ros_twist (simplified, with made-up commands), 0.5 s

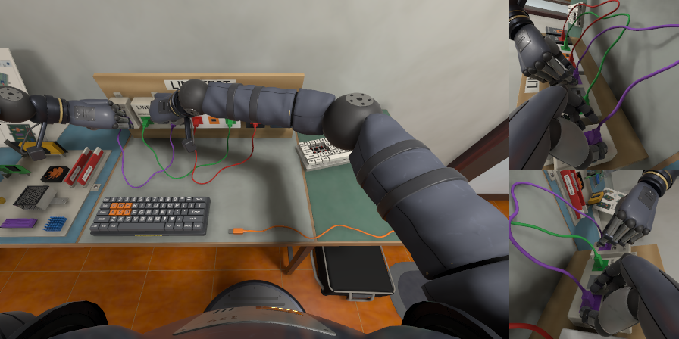R 605 249 123, 61 10 -79, -4 99 10, 13, tips 17 28 124, 15 68 126, 6 44 66, -10 42 59, -22 40 54. L 590 401 116, 64 0 -77, 0 100 0, 18, tips 12 -23 124, 15 -69 125, 6 -43 74, -10 -41 63, -21 -39 58. Base. Head 0 54. Camera 124 1 534, 59 0 -81, 0 -100 0

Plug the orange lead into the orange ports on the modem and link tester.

right_twist: {linear: {x: -0.011, y: -0.008, z: 0.031}, angular: {x: 0.00, y: 0.00, z: -0.01}}
right_gripper: {position: 0.013}
right_thumb: {thumb_x: 0.000, thumb_y: 0.000, thumb_z: 0.000}
right_index: {index_x: 0.001, index_y: -0.002, index_z: 0.000}
right_middle: {middle_x: 0.000, middle_y: -0.003, middle_z: 0.008}
right_ring: {ring_x: 0.000, ring_y: -0.001, ring_z: 0.008}
right_little: {little_x: 0.001, little_y: -0.002, little_z: 0.007}
left_twist: {linear: {x: -0.011, y: -0.006, z: 0.031}, angular: {x: 0.00, y: 0.00, z: 0.01}}
left_gripper: {position: 0.014}
left_thumb: {thumb_x: 0.004, thumb_y: -0.005, thumb_z: 0.000}
left_index: {index_x: 0.000, index_y: 0.000, index_z: 0.000}
left_middle: {middle_x: 0.000, middle_y: 0.000, middle_z: 0.000}
left_ring: {ring_x: -0.001, ring_y: 0.002, ring_z: 0.004}
left_little: {little_x: 0.000, little_y: 0.000, little_z: 0.000}
cmd_vel: {linear: {x: -0.001, y: 0.000}, angular: {z: 0.004}}
head: {pan: 0.00, tilt: 0.00}
